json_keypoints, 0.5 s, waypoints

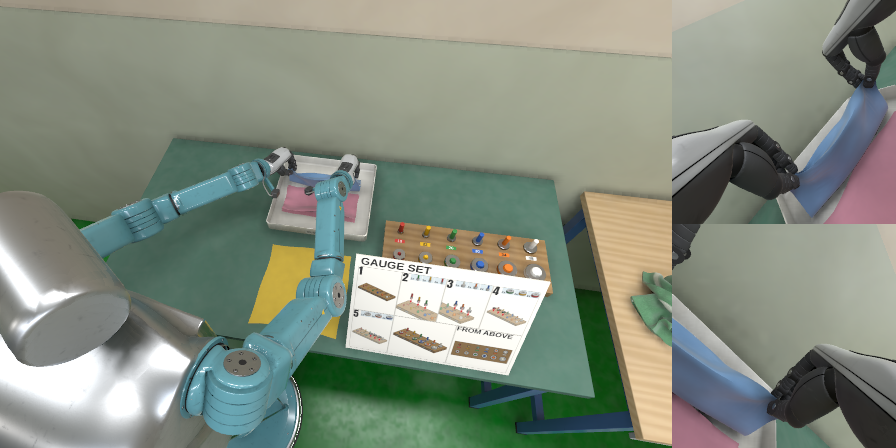R 740 -210 942, 42 -13 -90, 91 4 42, 0, tips 16 32 124, 21 46 124, 5 46 125. L 710 -10 931, 40 -13 -91, -90 15 -42, 0, tips 15 -36 125, 22 -50 125, 5 -49 124. Base. Camera 46 -414 1834, 48 19 -86, 33 -94 -2
{"right": {"points": [689.6, -194.5, 1050.3, 730.8, -210.8, 938.3, 749.0, -210.0, 946.6], "thumb": [15.7, 32.2, 124.4], "index": [20.7, 46.5, 124.3], "middle": [4.8, 45.5, 125.0]}, "left": {"points": [661.5, 6.1, 1039.9, 700.8, -8.3, 927.0, 718.7, -11.3, 935.4], "thumb": [15.3, -35.8, 124.7], "index": [21.7, -49.9, 125.2], "middle": [4.6, -49.3, 124.3]}, "base": [0.0, 0.0, 0.000]}

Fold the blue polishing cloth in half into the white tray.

{"right": {"points": [669.1, -196.4, 1035.2, 710.3, -212.7, 923.3, 728.4, -211.9, 931.6], "thumb": [16.4, 41.7, 122.1], "index": [19.9, 39.8, 122.1], "middle": [4.4, 43.5, 123.5]}, "left": {"points": [645.8, 2.8, 1027.9, 685.1, -11.8, 915.0, 703.0, -14.8, 923.4], "thumb": [16.2, -47.1, 121.2], "index": [20.6, -42.7, 122.4], "middle": [4.7, -49.0, 123.9]}, "base": [-0.1, 0.5, 0.000]}
